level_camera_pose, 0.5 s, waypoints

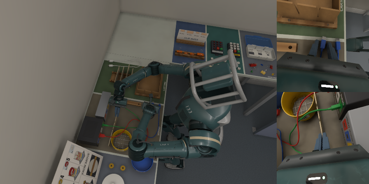R -96 1168 498, -10 81 -57, -98 0 19, 2. L 146 1205 592, 20 78 59, 95 0 -31, 29. Base. Camera 1221, 3 87 50, 100 -4 0
R476792375490581443402500519002 L537801398520578559595500469029 B500500500

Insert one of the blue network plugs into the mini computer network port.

R476792375489581443402500519000 L537801398519578559595500469000
